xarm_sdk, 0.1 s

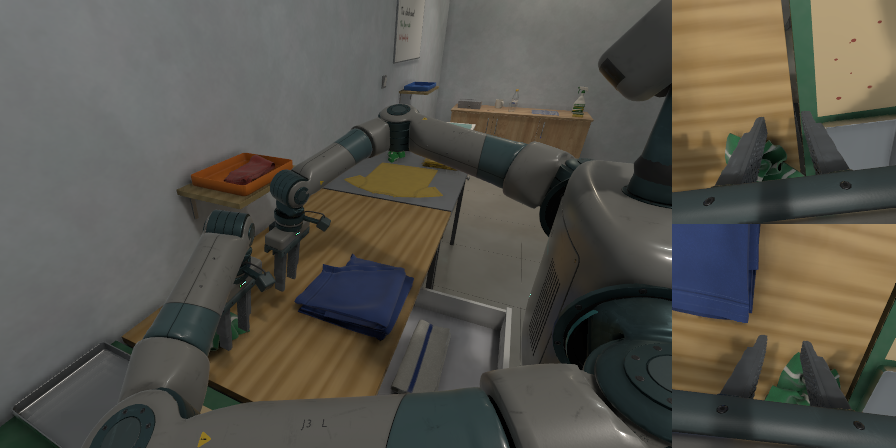R 655 -111 932, 13 1 -99, -1 100 1, 44. L 654 89 930, 14 0 -99, -1 100 0, 46. Base. Camera 234 475 1479, 38 -79 -48, -91 -43 -1
right.set_servo_cartesian([655.3, -110.7, 932.2, 179.6, 7.6, -179.7])
right.set_gripper_position(291)
left.set_servo_cartesian([654.3, 89.5, 930.4, -179.9, 7.8, -179.5])
left.set_gripper_position(305)
base.move(0.0, 0.0, 0.0)

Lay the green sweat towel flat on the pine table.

right.set_servo_cartesian([657.8, -110.3, 931.2, 179.5, 7.1, -183.7])
left.set_servo_cartesian([652.8, 96.1, 934.4, -179.9, 9.8, -183.0])
